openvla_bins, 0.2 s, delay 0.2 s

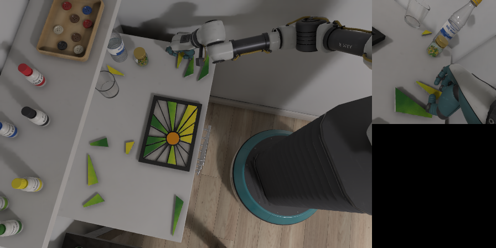R -23 -267 1123, -4 23 97, -97 -24 2, 13, tips 17 27 107, 18 66 108, 7 44 74, -10 40 66, -22 39 59. Base. Camera 1038, -1 -25 -97

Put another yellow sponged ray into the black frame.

128 129 131 128 128 128 34 128 128 128 128 128 128 128 128 128 128 128 128 128 128 128 128 128 128
